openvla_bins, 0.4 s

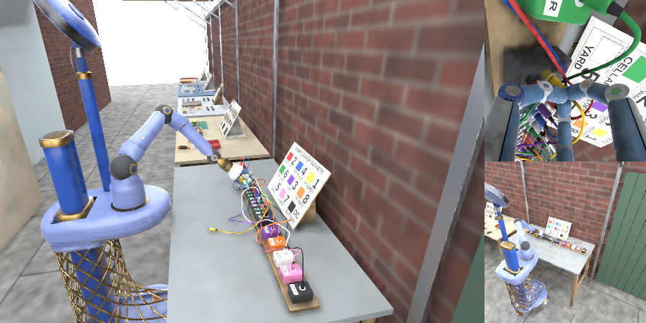R 56 119 1541, 80 57 19, 60 -74 -32, 0, tips 0 -6 131, 7 5 135, -9 4 135. Base. Camera 1618, -2 -92 -38

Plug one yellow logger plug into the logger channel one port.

127 121 126 128 128 128 0 128 118 134 142 136 139 114 135 138 128 128 128
